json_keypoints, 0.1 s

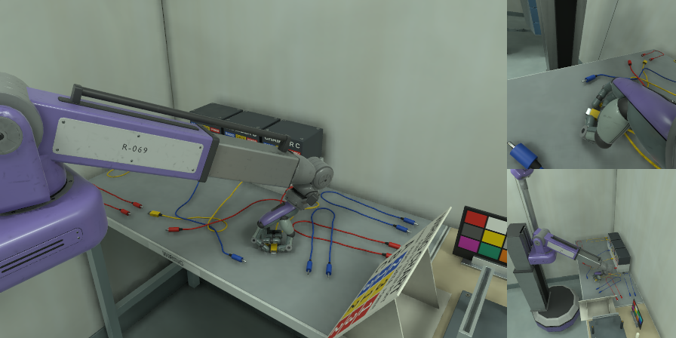R 514 -150 759, -27 -27 -92, -66 75 -3, 5, tips 17 31 104, 18 64 105, 7 36 87, -9 31 78, -19 32 70. Base. Camera -95 -701 1423, 62 63 -46, 70 -71 -2
{"arm": {"points": [546.1, -117.3, 869.7, 522.2, -159.3, 759.2, 506.1, -140.8, 758.3], "thumb": [17.3, 30.7, 103.9], "index": [18.0, 64.5, 104.6], "middle": [6.6, 36.0, 87.0], "ring": [-9.2, 30.8, 78.0], "little": [-18.7, 31.9, 70.4]}, "base": [0.0, 0.0, 0.000]}

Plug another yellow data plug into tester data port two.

{"arm": {"points": [556.4, -108.9, 865.0, 532.0, -152.5, 755.1, 515.8, -133.8, 754.1], "thumb": [17.3, 30.6, 103.9], "index": [17.9, 64.7, 104.7], "middle": [6.6, 35.9, 87.0], "ring": [-8.8, 31.0, 77.5], "little": [-18.1, 32.2, 71.1]}, "base": [0.1, 0.1, 0.000]}
